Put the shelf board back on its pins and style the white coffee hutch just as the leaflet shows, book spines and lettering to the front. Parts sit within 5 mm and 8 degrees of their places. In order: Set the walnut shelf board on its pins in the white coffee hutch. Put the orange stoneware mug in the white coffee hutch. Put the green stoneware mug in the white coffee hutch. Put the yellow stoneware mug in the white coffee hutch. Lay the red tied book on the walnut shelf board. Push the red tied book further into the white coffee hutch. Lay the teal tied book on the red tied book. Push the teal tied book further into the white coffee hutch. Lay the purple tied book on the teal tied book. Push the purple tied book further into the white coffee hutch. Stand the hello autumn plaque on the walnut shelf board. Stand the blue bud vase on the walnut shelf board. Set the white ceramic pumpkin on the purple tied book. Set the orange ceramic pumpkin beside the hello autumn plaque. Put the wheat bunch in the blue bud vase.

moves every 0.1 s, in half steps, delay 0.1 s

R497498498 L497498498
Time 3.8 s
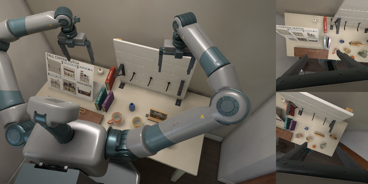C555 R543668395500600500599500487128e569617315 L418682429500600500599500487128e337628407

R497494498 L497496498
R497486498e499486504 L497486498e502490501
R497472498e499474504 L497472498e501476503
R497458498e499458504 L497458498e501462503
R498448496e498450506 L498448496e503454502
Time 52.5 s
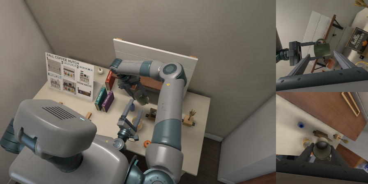C555 R502736401547587482588452498070e535646367 L496737387536500593547587482104e390744343

hold
hold
hold
hold
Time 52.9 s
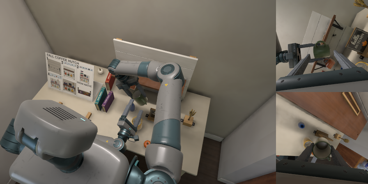C555 R500736400547587482588452497070e534646367 L496737387536500593547587482104e390744343

hold
R502496497 L502500497
hold
R502496497
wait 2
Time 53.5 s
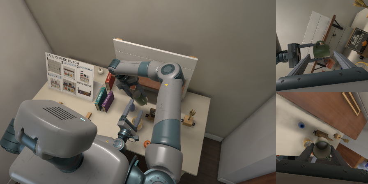C555 R501736400547587482588452497070e534646367 L496737387536500593547587482104e390744343

L504498508503502499500
L508498520
L515498542503504499500
L521498554503504499500
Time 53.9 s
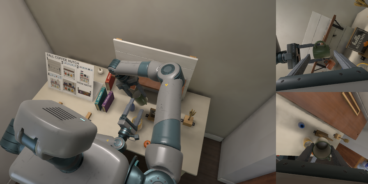C555 R501736400547587482588452497070e534646367 L497737389537499593547587483104e390744344

L523496558e509480543
L521496554500502500500
L517496539
L512498525
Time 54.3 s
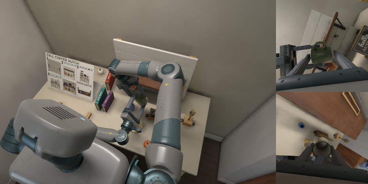C555 R501736400547587482588452497070e534646367 L501737400538498592547587483104e392741351

hold
hold
hold
L501498498500500500460
L500498500500500500460
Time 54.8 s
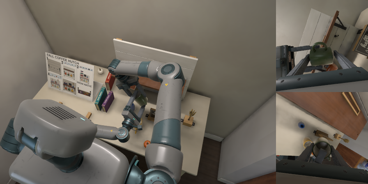C555 R501736400547587482588452497070e534646367 L502737402538498592547587482104e393740352

L501498498502500501460
L499500497502500501460
L499498497500500500490
L499498497500500500490
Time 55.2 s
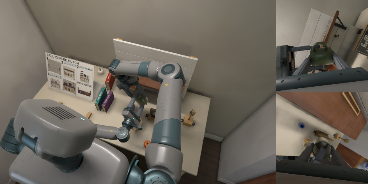C555 R501736400547587483588452496070e534646367 L502737402538498592546587482080e393740352

L499498497500500500490
hold
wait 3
R501496496500500500526
hold
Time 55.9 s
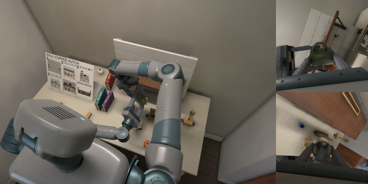C555 R501736400547587482588452497070e534646367 L502737402538498592547587482080e393740352

hold
hold
R498496499
R496490499
R486474503
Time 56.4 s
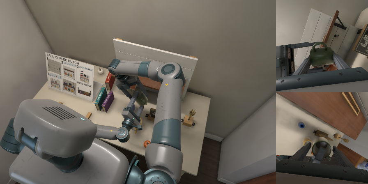C555 R501736400547587482588452497096e534646367 L502737402538499592546587482080e392740352

R477452506
R473426508 L498502499497498498500
R477406506501500498500 L494512501493496493500
R494390498e491416496 L487530508481492485500
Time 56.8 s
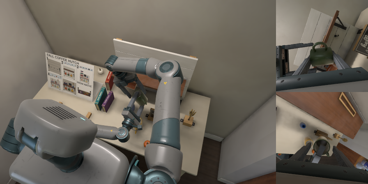C555 R497728401547587482588452497096e531642368 L502737402538499592547586482080e393740352

R521380488e515394486 L480552515471488475500
R548374480498500499500e533376474 L477568523461482466500
R570376473e552380463 L478578528452478460500
R579380470e564396457 L487580537449476458500
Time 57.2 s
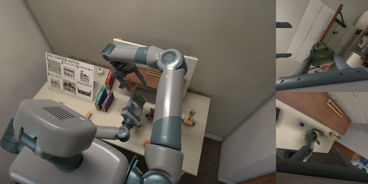C555 R499707400547586483587451497096e534624365 L499746406532509594560575472080e393742348

R580388468e563402451 L498578545447476456500
R567408473500502500500e547414453 L517568553448476459500
R548432480e531436463 L538552561447476461500
R527458485 L551538567452478464500
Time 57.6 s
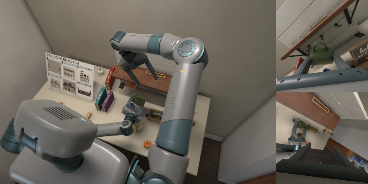C555 R513687395547587483588452497096e544604356 L498761414523533591581545463080e398744344

R513480492 L555528567459482472500
L549522563472486481500e571478534
R498498499500500500500 L535522555485494490500
L519520542493498495500
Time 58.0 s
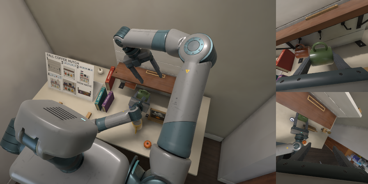C555 R517682394547587482587452496096e547599353 L508767427520553582592518465080e413742348

L508514530
L503506517
hold
hold
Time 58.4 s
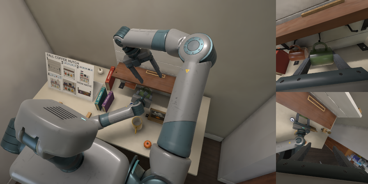C555 R516682394547587482588452496096e547599353 L511771433521556581593515466080e417740351

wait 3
R499498497
L498496499
hold
hold
L503496507
L507496517502500501500
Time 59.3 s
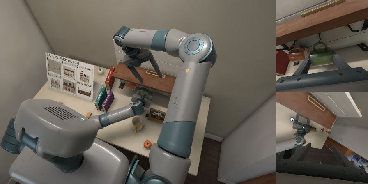C555 R516682394547587482588452496096e547599353 L511771434521555581593515466080e417739351

L514498532
L517500539
L516504540
L514508536
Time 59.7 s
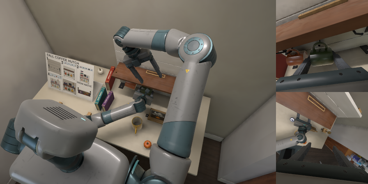C555 R516682394547587482588452496096e547599353 L513771440520555581593516466080e420738354

L508514527
L506516519
L503514509
L502510501
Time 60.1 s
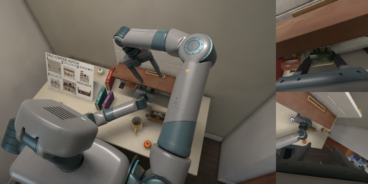C555 R516682394547587482588452496096e547599353 L515775445520555581593516466080e423735356

hold
L499500497500500500518
hold
hold
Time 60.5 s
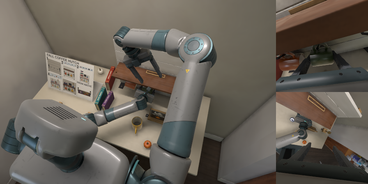C555 R516682394547587482588452496096e547599353 L516776446520555581593516466097e424735356

hold
hold
R499498497
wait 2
L497492491
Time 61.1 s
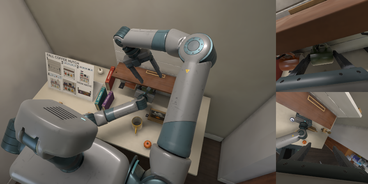C555 R516682394547587482588452496096e547599353 L516776446520555581593516466098e424735356

L493484478e490502500
L490472462
R499500497 L487462445
R496512495501502503500 L478454434504502501500
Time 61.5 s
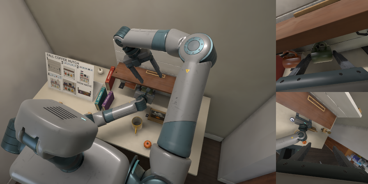C555 R517682394547587482588452496096e547599353 L514773441520555581593516466098e422736356

R493530493501506506500 L468448427509504504506
R487562491502514511500 L447444425523508509500e430524471
R482592488503520517500 L426440424534510514500e404522473
R477616484504526522500 L404440429547514520500
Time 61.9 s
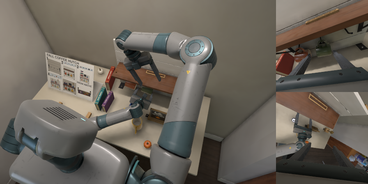C555 R515690393542589481589456491096e548603354 L507763428522549585591522464098e413741350

R473628483503530527500e541586514 L391438432555514523500
R471634482504532529500e545590509 L382438435559514526500
R473636483503534531500 L377440439560512529500
R473636483503534531500 L373442441562510530500
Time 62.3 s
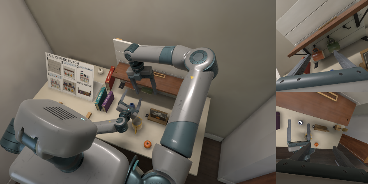C555 R510714390523595477592471473096e556617356 L487752416525522594582546468104e389743345

R473634483501534530500 L372442443562508530500e362468485
R473632483501532527500 L371444445561506532500e366456490
R471632482501532527500 L371446447559504531500e374448493
R471630482500528524500 L376448451556502529500e385444491
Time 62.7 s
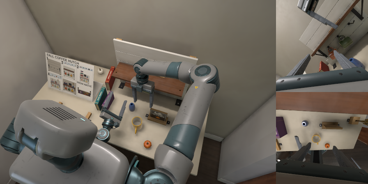C555 R505739388500597474588488453096e564636356 L463742406528492596570570485104e363738342

R472628481500524522500 L385452452551502525500e398444493
R475616480499518516500 L414462460541502518500
R479600481499512512500e500578490 L442476472528502512500
R484572484502508508500e493556495 L471486485517500507500
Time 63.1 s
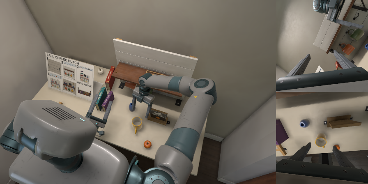C555 R500762385484595475581498441096e568656353 L444735399533469589559581506104e343728341

R491546489
R497522493
R501506496
hold
